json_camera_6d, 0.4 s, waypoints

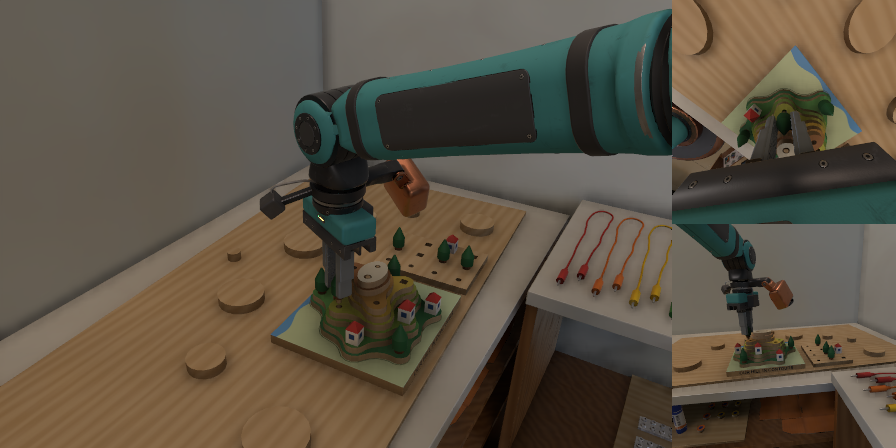R 3 80 756, 0 87 49, -50 -42 76, 20. Camera 503, -1 -87 -49
{"arm": {"position": [0.003, 0.080, 0.756], "rotation": [-0.867, 0.245, -0.433, -0.498, -0.419, 0.759], "gripper": 0.020}}

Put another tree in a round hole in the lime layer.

{"arm": {"position": [0.003, 0.090, 0.762], "rotation": [-0.867, 0.244, -0.433, -0.497, -0.419, 0.760], "gripper": 0.016}}
